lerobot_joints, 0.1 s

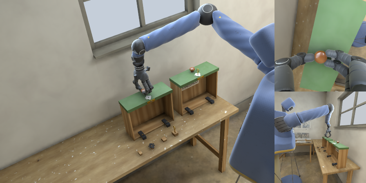R joints 117 7 -117 81 -71 29 -15, 847 70 297, 0 0 -100, -100 3 0, 26, tips 0 -26 158, 15 23 160, -15 22 159. Torso joints 623. Base. Camera -236 947 1268, 65 -50 -57, -68 -72 -15
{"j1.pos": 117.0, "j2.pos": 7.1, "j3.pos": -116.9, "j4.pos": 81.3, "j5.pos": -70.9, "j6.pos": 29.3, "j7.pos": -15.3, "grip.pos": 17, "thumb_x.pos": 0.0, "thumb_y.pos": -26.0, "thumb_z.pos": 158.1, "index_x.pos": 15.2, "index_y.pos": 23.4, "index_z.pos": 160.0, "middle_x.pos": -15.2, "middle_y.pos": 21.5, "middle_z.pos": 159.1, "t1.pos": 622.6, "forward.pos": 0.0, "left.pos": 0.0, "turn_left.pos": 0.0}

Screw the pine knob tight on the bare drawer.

{"j1.pos": 114.9, "j2.pos": 8.2, "j3.pos": -113.2, "j4.pos": 80.9, "j5.pos": -74.7, "j6.pos": 26.7, "j7.pos": 9.1, "grip.pos": 7, "thumb_x.pos": 0.0, "thumb_y.pos": -7.5, "thumb_z.pos": 148.3, "index_x.pos": 15.2, "index_y.pos": 7.9, "index_z.pos": 152.2, "middle_x.pos": -15.2, "middle_y.pos": 9.4, "middle_z.pos": 153.3, "t1.pos": 623.7, "forward.pos": -0.2, "left.pos": -0.1, "turn_left.pos": 0.0}
